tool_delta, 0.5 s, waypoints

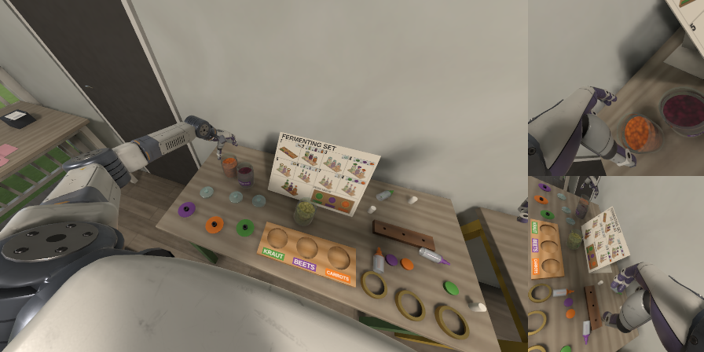R 567 342 132, 0 100 0, -50 0 87, 44, tips 15 17 124, 24 76 125, 6 77 125, -10 40 66, -21 39 60. L -178 600 622, 0 100 0, -55 0 -84, 96, tips 15 11 123, 24 -104 124, 7 -105 125, -10 -40 66, -21 -39 60. Base. Head 20 52. Camera 769, 0 79 61, 100 0 0

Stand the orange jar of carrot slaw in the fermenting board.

R500500500500500500501t500500500i500500500m500500500r500500500l500500500 L501506558501499499500t500501500i500500500m500500500r500500500l500501500 B500500500
